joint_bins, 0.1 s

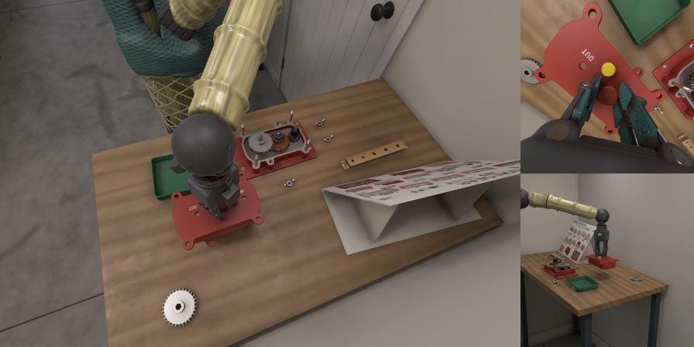R joints 137 24 -91 85 44 -77 -67, 295 -933 148, 0 1 -100, 60 80 0, 32. Torso joints 432. Base. Camera 370 -1129 672, 1 47 -88, 100 4 4

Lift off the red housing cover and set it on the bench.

126 130 131 131 131 134 126 0 129 128 128 128
